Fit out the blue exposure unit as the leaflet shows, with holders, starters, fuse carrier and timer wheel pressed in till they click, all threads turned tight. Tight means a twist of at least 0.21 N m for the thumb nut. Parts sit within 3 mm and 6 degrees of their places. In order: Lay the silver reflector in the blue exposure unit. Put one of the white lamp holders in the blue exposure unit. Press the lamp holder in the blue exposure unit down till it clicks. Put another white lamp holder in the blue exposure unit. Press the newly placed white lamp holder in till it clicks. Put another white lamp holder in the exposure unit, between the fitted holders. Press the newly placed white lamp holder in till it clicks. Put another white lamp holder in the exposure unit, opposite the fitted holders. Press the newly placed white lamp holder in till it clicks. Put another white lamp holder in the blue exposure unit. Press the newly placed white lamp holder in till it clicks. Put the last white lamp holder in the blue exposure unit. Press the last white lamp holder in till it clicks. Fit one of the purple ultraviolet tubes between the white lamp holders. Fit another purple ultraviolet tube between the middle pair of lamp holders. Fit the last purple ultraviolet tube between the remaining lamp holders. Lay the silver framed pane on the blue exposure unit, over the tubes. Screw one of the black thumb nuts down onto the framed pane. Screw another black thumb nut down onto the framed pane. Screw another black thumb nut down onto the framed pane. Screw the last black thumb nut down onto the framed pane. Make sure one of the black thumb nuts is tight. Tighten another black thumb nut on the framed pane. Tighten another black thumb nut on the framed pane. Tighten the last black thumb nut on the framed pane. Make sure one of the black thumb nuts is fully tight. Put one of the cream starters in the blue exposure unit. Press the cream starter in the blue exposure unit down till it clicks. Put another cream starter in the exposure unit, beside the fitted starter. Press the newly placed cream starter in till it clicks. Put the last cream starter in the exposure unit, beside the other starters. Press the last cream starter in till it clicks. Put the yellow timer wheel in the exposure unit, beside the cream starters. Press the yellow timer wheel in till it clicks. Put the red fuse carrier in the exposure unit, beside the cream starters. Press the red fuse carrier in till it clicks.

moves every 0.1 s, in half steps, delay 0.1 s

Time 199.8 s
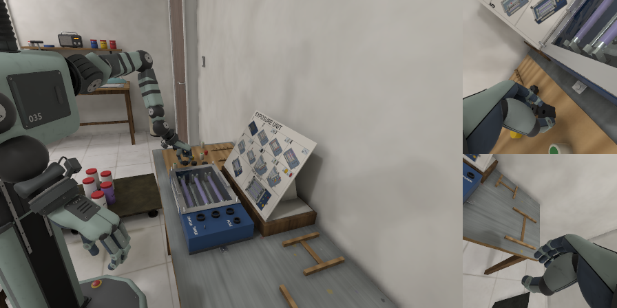C524 R449582326501600500599499483035t512515604i517562605m503563605r490563602e389481301 L450628506500600501406501465010t513476604i513444605m506463553r492465548e403518524

L561424480m500500499r500499500
L567434460
L564454440
L557476425
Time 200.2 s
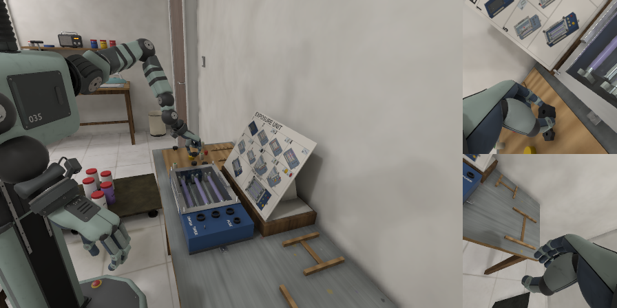C524 R450582326501600500599499483035t512515604i517562605m503563605r490563602e389481301 L463614502501600501406501465010t513476604i513444605m506463553r492465547e409506519

L552490416500500502500
L549500409501500504500
L547502403
L550500404
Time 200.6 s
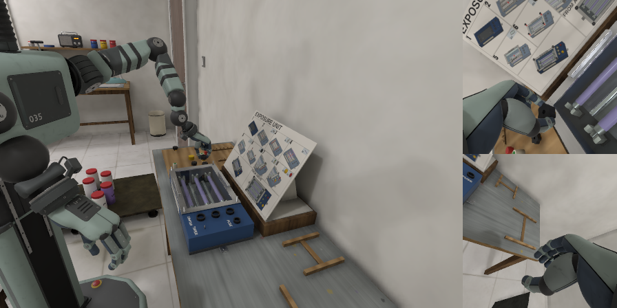C524 R450582326501600500599499483035t512515604i517562605m503563605r490563602e389481301 L475611484499600501406500465010t513476604i513444605m506463552r492464547e427505506

L551498408
L549498411
L549498409
L550498413
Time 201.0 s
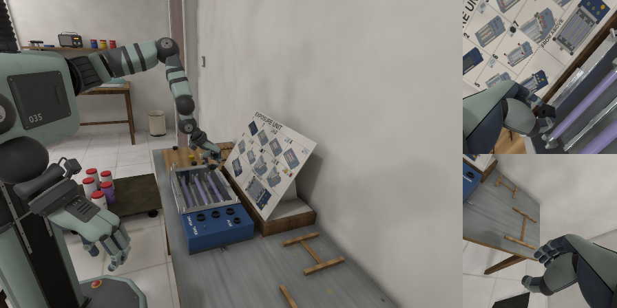C524 R449582326501600500599499483035t512515604i517562605m503563605r490563602e389481301 L487611463499600501406500465010t513476604i513444605m506463552r492464547e441506485

L541496429500500498500
L534494445499500496500
L531494456499500496500
L530494454499500496500
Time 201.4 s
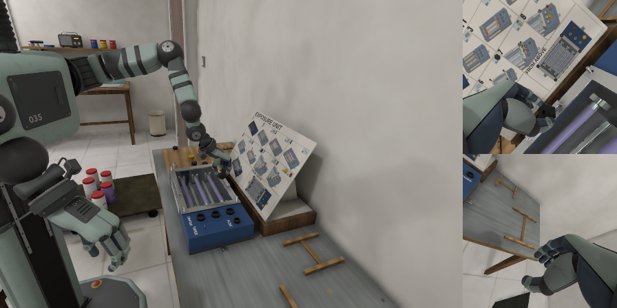C524 R450582326501600501599499483035t512515604i517562605m503563605r490563602e389481301 L497611447500600501406500465010t513476604i513444605m506463552r492464547e447508470

L539496438
L546502422
L541510427
L531516446
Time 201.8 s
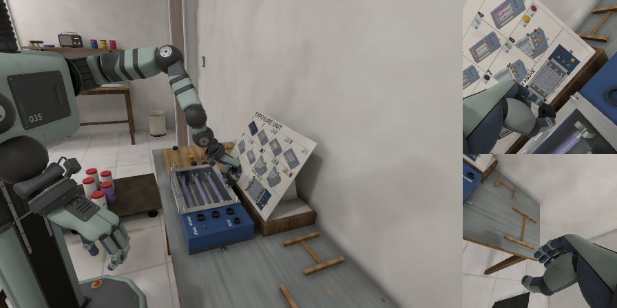C524 R449582326501600500599499483035t512515604i517562605m503563605r490563602e389481301 L506610433502600500406502465010t513476604i513444605m506463552r492464547e449512457

L515510474
L503502495
hold
hold
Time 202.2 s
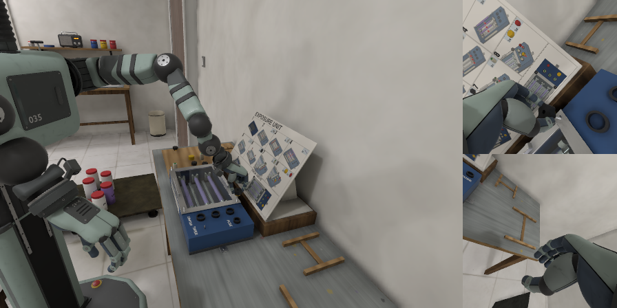C524 R450582326501600501599499483035t512515604i517562605m503563605r490563602e389481301 L510613425502600501406502465010t513476604i513444605m506463552r492464547e450517449

Lt503483495
hold
L499500504
hold
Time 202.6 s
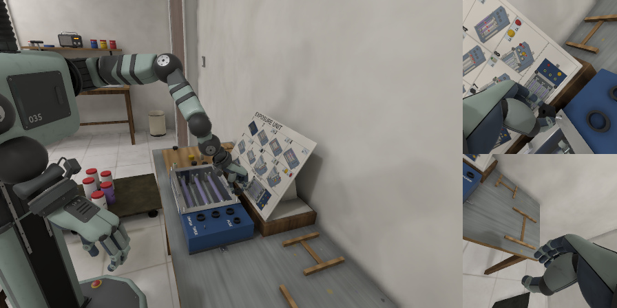C524 R449582326501600501599499483035t512515604i517562605m503563605r490563602e389481301 L510613425502600500406502465010t513476604i513444605m506463552r492464547e450517449

hold
hold
hold
L497502503
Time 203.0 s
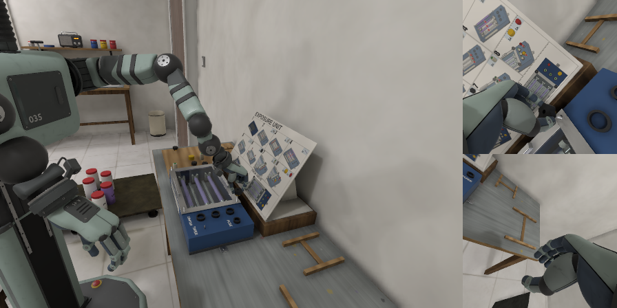C524 R449582326501600501599499483035t512515604i517562605m503563605r490563602e389481301 L510613426502600500406502465010t514476604i513444605m506463552r492464547e450517449

L497506503
L497508503
L497508503
L499508502
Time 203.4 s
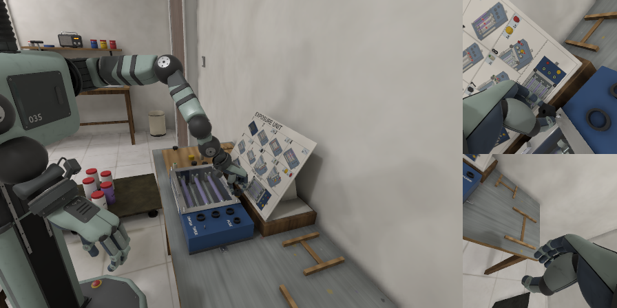C524 R449582326501600501599499483035t512515604i517562605m503563605r490563602e389481301 L510615426502600500406502465010t514476604i513444605m506463552r492464547e450518449

L499508502
hold
hold
hold
